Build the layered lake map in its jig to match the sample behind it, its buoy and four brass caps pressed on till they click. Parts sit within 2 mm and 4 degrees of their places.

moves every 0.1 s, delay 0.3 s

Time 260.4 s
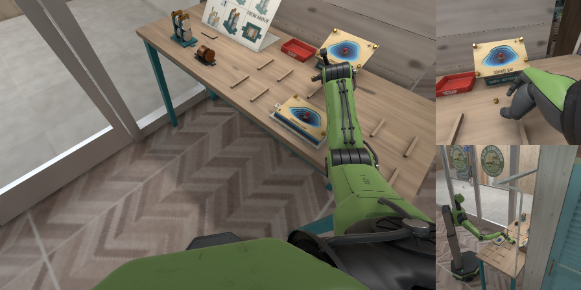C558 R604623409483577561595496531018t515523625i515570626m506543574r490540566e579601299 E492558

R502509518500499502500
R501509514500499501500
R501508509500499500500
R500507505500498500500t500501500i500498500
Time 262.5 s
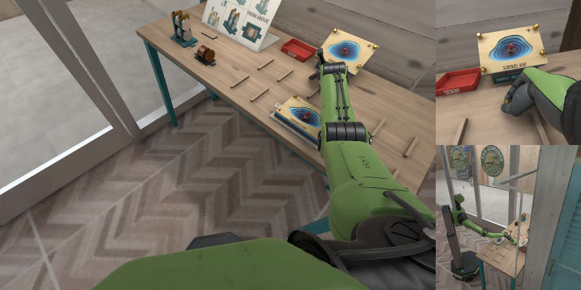C558 R605630420477576561594500535002t516532624i516557626m506543572r490540565e573591311 E492558

Rm500500497r500500497
hold
Rm500500497r500501497
R501501500
R501499500
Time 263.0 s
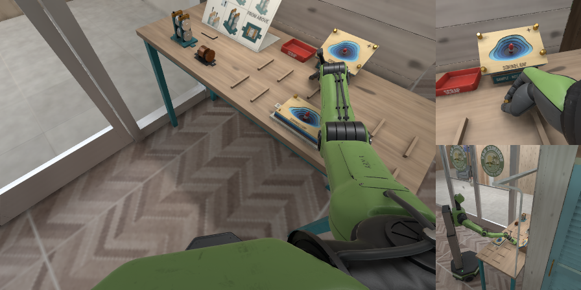C558 R605630420477576560594500535002t516533624i516557625m506544568r490540560e573590311 E492558

R501493500m500501497r500501498
R501485500500500499500t500510497i501491497
R498479498t501506498i501494498r500501499
R495477496500500499500t501506499i500495499m500500501r500500501
R490480493500500499500m500500502r500500502
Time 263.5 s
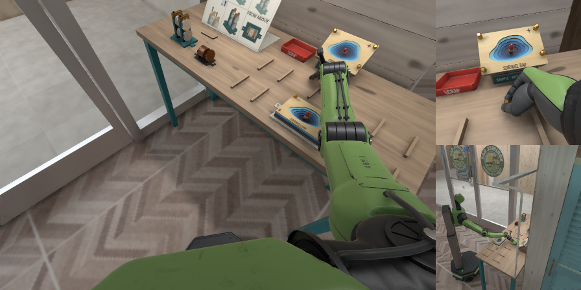C558 R605629420478577560594500535002t515533624i516557625m506544565r490542557e573590310 E492558

R484486490500499499500m500500503
R478491484500498499500t501505499i501493498r500500502
R474493480501498499500t501506498i501492497
R473493477501498499500t501508498i501491497r499500500
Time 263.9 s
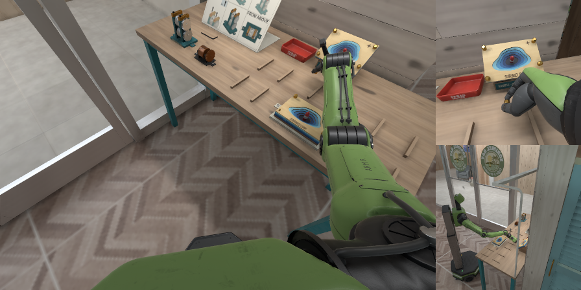C558 R603620419479577560594498534003t515533624i516558626m506545564r490542557e574593308 E492558

R472492476501498500500t502510497i502491497m500500498r500500498
R471492474501497500500t502511497i502490497
R470491471501497500500t502512496i502489496m500500497r500501498
R469491468501497500500
